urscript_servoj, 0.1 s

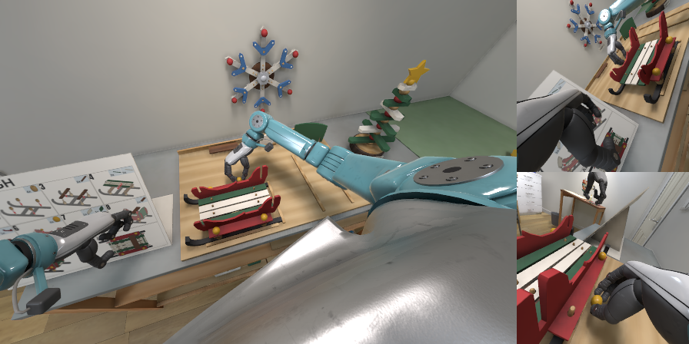R joints 41 31 -30 73 80 -83 -46, 471 -203 62, -29 12 -95, 39 92 0, 15, tips 15 32 124, 24 62 126, 6 61 125. L joints 69 61 -79 130 57 -55 28, 399 157 166, 0 -1 -100, -70 71 0, 27, tips 16 -18 107, 16 -76 108, 6 -43 74. Torso joints 364. Base. Head -35 52. Camera 111 -43 593, 51 -35 -79, -57 -82 0
servoj([0.7075, 0.5435, -0.5286, 1.2807, 1.3980, -1.4558, -0.8110]) # right
rq_move(216) # right
set_thumb([0.015, 0.032, 0.124]) # right
set_index([0.024, 0.062, 0.126]) # right
set_middle([0.006, 0.061, 0.125]) # right
servoj([1.2060, 1.0668, -1.3798, 2.2700, 0.9938, -0.9572, 0.4918]) # left
rq_move(183) # left
set_thumb([0.016, -0.018, 0.107]) # left
set_index([0.016, -0.076, 0.108]) # left
set_middle([0.006, -0.043, 0.074]) # left
set_torso([0.364])
set_base([0.000, 0.000, 0.0000])
set_head([-0.6075, 0.9069])

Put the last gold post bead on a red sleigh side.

servoj([0.6707, 0.6289, -0.4753, 1.4784, 1.4207, -1.4844, -0.6524]) # right
rq_move(254) # right
set_thumb([0.016, 0.038, 0.122]) # right
set_index([0.024, 0.058, 0.125]) # right
set_middle([0.006, 0.058, 0.124]) # right
servoj([1.2060, 1.0665, -1.3798, 2.2711, 0.9926, -0.9581, 0.4932]) # left
set_index([0.016, -0.077, 0.108]) # left
